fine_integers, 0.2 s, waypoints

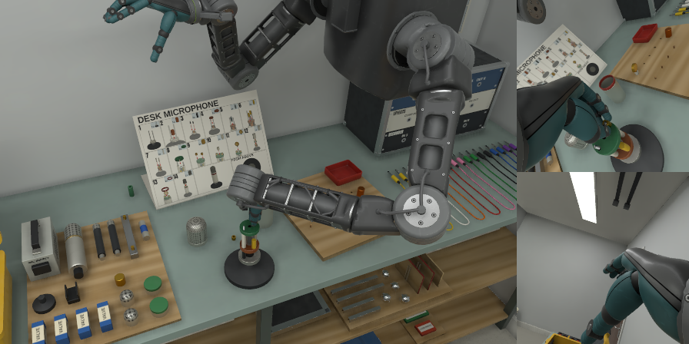R 583 -62 629, 76 31 -57, 61 -7 79, 96, tips 15 -12 123, 21 106 124, 4 106 125, -13 107 122. L 379 112 184, 0 2 -100, 43 90 1, 2, tips 13 -38 124, 24 -57 126, 6 -53 125, -10 -41 58. Base. Camera 734 885 1009, -33 -71 -62, -91 41 2
58265,-6229,62932,16743,18227,11695,9600,1496,-1205,12306,2111,10567,12423,396,10634,12532,-1254,10670,12162,37944,11216,18390,-6865,-30589,-243,249,1347,-3774,12404,2378,-5700,12558,639,-5347,12491,-982,-4089,5793,0,0,0

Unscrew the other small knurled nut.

58254,-6260,62888,16746,18218,11688,9600,1492,-1200,12307,2112,10562,12425,393,10631,12533,-1256,10666,12164,37749,11282,18390,5688,-30823,-45,36,1649,-4957,12010,2221,-5005,12330,625,-5056,12373,-981,-4165,5644,18,5,0
